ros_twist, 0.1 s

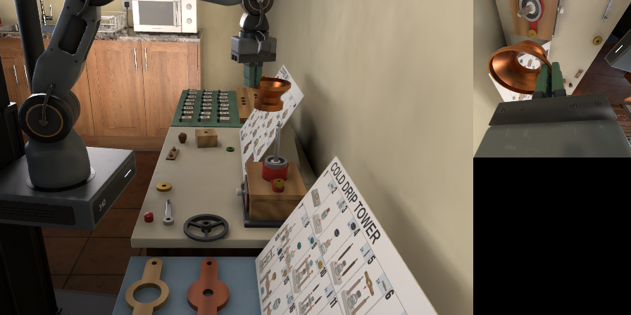R 514 125 318, 0 0 -100, -88 -47 0, 5. Base. Camera 574 -840 547, -9 91 -41, 99 11 3

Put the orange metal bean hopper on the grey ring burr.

twist: {linear: {x: 0.090, y: -0.206, z: 0.028}, angular: {x: 0.00, y: 0.00, z: 0.00}}
gripper: {position: 0.000}
cmd_vel: {linear: {x: 0.000, y: 0.000}, angular: {z: 0.00}}
